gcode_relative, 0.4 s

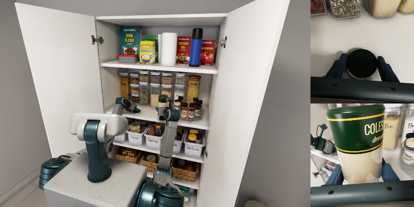R 715 -51 1476, 82 54 -18, 55 -84 -1, 63. L 910 230 1348, 75 -28 -59, -35 -94 0, 62. Camera -310 -303 1903, 90 26 -35, 29 -96 2

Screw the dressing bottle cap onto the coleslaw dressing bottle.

T1 G91 G1 X0.0 Y0.0 Z0.0 A0.0 B0.0 C0.0 S52.7
T2 G91 G1 X-10.4 Y-2.8 Z29.2 A0.1 B-0.4 C0.1 S51.9
